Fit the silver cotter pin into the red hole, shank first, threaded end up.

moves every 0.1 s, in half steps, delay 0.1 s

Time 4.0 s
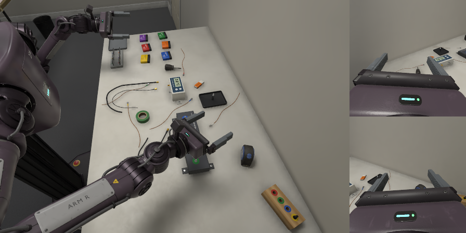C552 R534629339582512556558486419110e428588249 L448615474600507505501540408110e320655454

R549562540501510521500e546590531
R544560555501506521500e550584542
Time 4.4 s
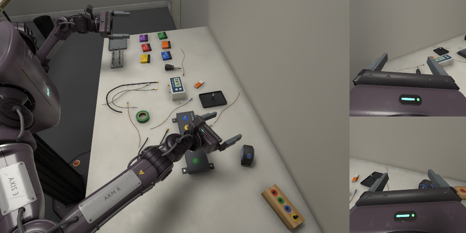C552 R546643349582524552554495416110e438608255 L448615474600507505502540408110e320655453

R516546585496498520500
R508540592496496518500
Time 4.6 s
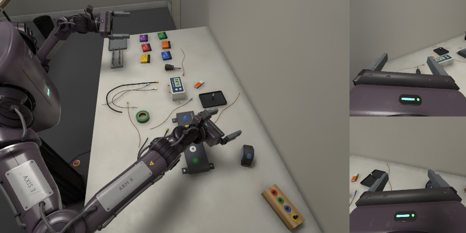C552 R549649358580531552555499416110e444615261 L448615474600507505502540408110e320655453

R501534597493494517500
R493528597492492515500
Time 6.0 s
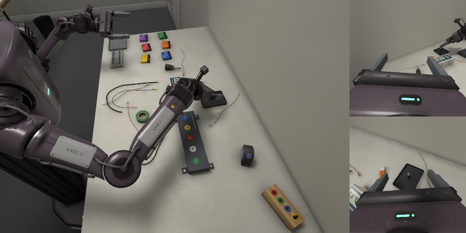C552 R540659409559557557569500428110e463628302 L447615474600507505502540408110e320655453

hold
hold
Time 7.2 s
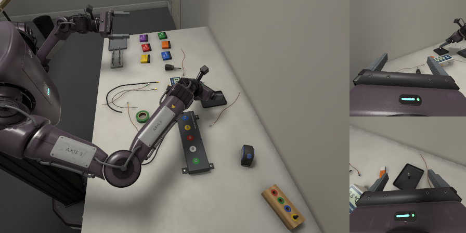C552 R541660410559557557570500428110e463628303 L447615474600507505502540408110e320655453

R521526518
R512528511
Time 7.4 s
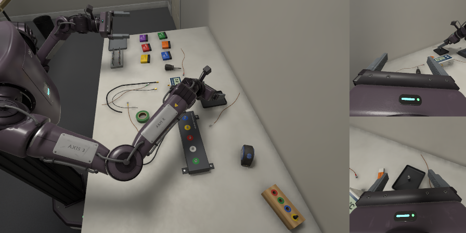C552 R543662412558558557570500428110e464628307 L448615474600507505502540408110e320655453

R506526504
R500522500
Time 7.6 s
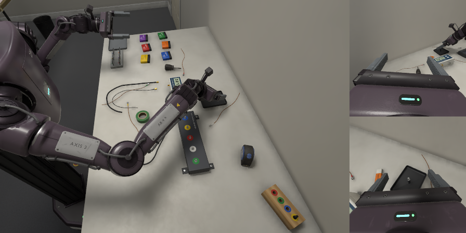C552 R546666414558558557570500428110e464629309 L448615474600507505502540408110e320655453

R499516498500500500460
R501508497500502500460
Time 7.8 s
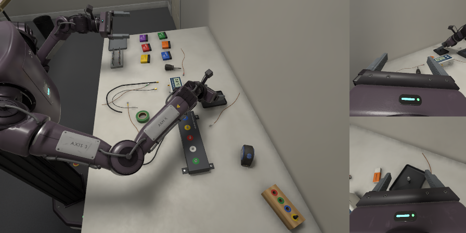C552 R546669415558558557570500429086e464629310 L447615474600507505502540408110e320655453

R499500498500500500460
R497498499500500500460
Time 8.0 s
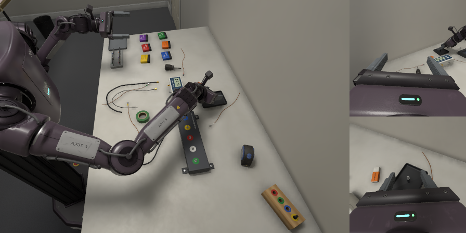C552 R546670415559558557570500428070e464630310 L448615474600507505502540408110e320655453

R499496498502500499460
R497498499502500499460
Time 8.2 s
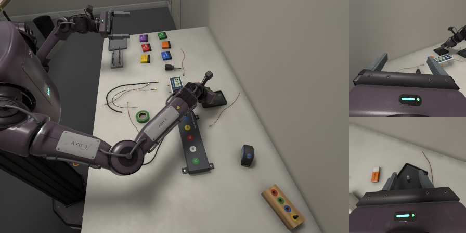C552 R546670415559558557570500428052e464630310 L448615474600507505502540408110e320655453

R499498496500500500462
hold
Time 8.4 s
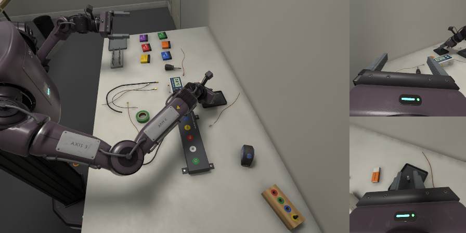C552 R546670415559557557570500428023e464630310 L447615474600507505502540408110e320655453

hold
hold
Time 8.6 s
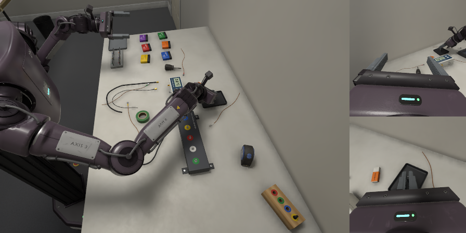C552 R546670414559557557570500428005e464630310 L448615474600507505502540408110e320655453

hold
hold
R499478496
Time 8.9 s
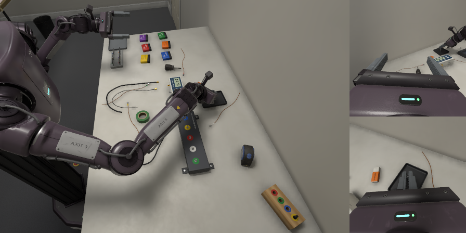C552 R546670414559558557570500428005e464630310 L448615474600507505502540408110e320655453

R500456494
R504438482500504500500
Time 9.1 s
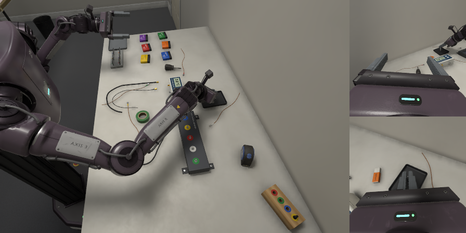C552 R546667414559557557570500428005e464629310 L448615474600507505502540408110e320655453

R507430466500506500500
R517428444500512500500
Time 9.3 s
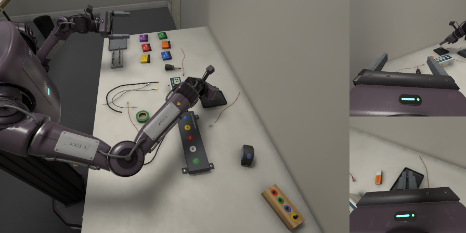C552 R547660412560557556568500427005e465627308 L448615474600507505502540408110e320655453

R523436423500518500500
R526450409500522500500
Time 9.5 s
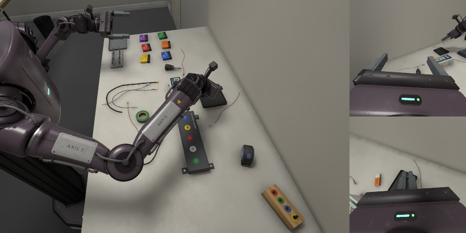C552 R549652405563557553564500423005e465625305 L447615474600507505502540408110e320655453

R531462403500524500500
R531474399500526500500
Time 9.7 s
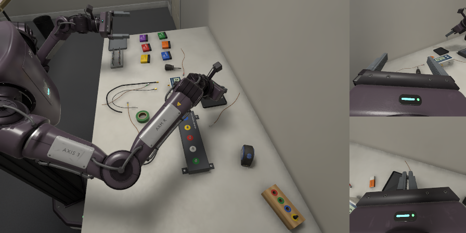C552 R551648397566557549559500419005e465623299 L447615474600507505501540408110e320655453

R531480397500528500500
R530484395500528500500
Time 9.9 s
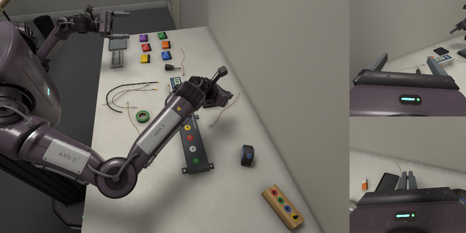C552 R556645383572557540549500413005e464621294 L448615474600507505501540408110e320655453

R530490395498530501500
R532494394500530500500e489500472
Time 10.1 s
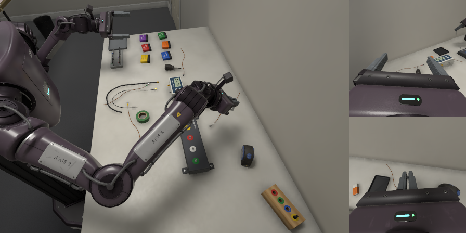C552 R559644372575557532539500408005e463620289 L448615474600507505501540408110e320655453

R530498395500530500500
R529504393500528500500
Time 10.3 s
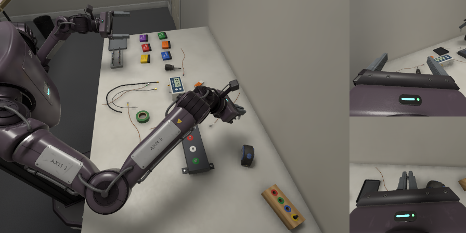C552 R563643360578558523528501404005e461620286 L448615474600507505501540408110e320655453

R529506393500528500500
R528512396500526500500
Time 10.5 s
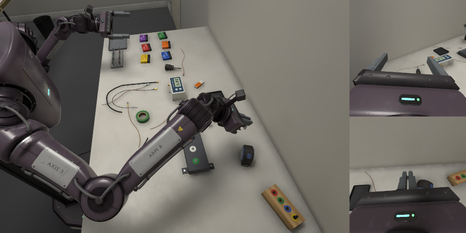C552 R567644348580558515518500402005e459619282 L448615474600507505501540408110e320655453

R527518398499526498500
R526522403497522499500
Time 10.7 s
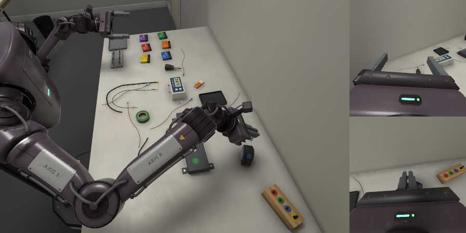C552 R570646337581558507508501400005e458619279 L448615474600507505501540408110e320655453

R524524408498520501500
R519524420500516500500
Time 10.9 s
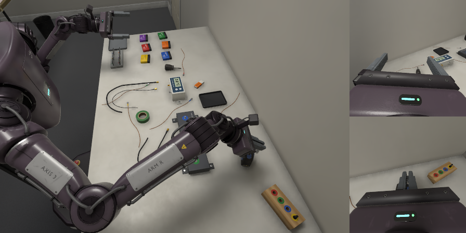C552 R573649326582558500500500400005e457618277 L448615474600507505501540408110e320655453

R516522434500510500500
R512516447
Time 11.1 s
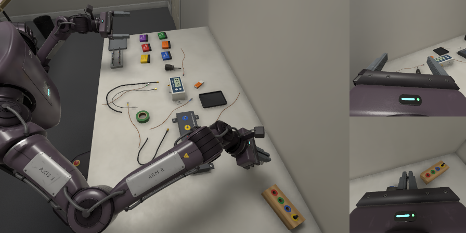C552 R575652318581558495494500400005e456618275 L448615474600507505501540408110e320655453

R508512461
R504506480
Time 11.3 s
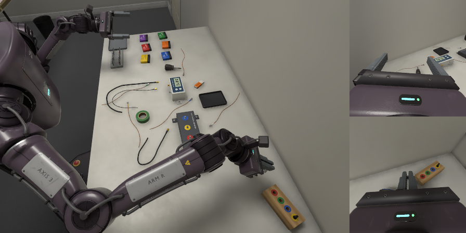C552 R577653312581558494493500400005e455618274 L448615474600507505501540408110e320655453

hold
hold
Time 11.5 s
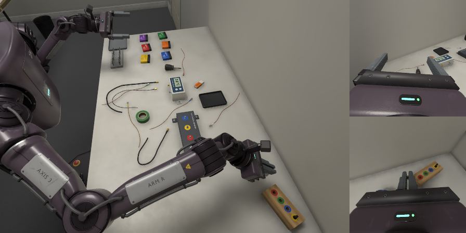C552 R577654311581558494493500400005e454617273 L448615474600507505501540408110e320655453

R496498501
hold
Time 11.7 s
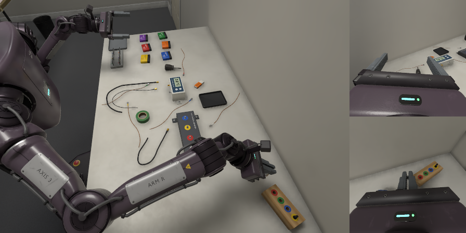C552 R577654311581558494493500400005e454617273 L448615474600507505502540408110e320655453

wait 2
R497496503
hold
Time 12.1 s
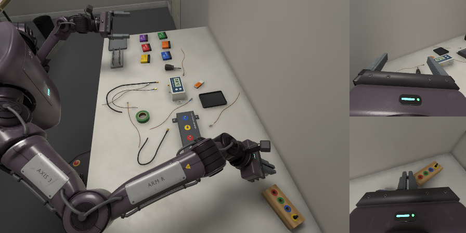C552 R577654311581558494493500400005e454617273 L448615474600507505502540408110e320655453

hold
hold
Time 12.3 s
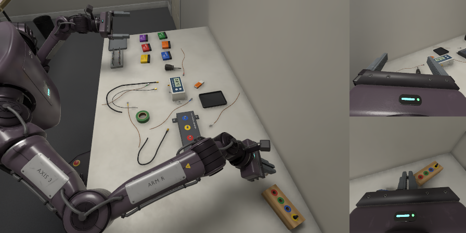C552 R577654311581558494493500400005e454617273 L448615474600507505502540408110e320655453

R506500481
R515500463
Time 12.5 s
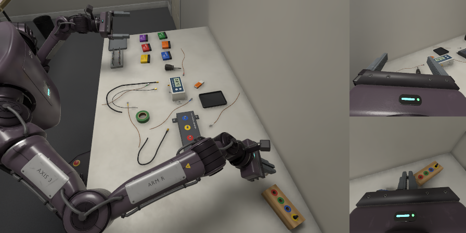C552 R577654311581558494493500400005e454617273 L448615474600507505502540408110e320655453

R520500453
R521504451
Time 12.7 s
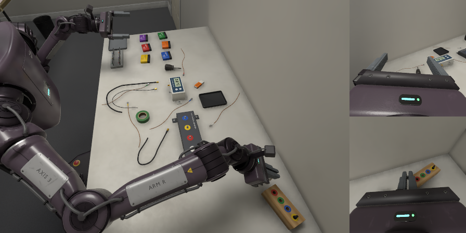C552 R580655306581558494493500400005e454617273 L448615474600507505502540408110e320655453

R514512461
R508520478
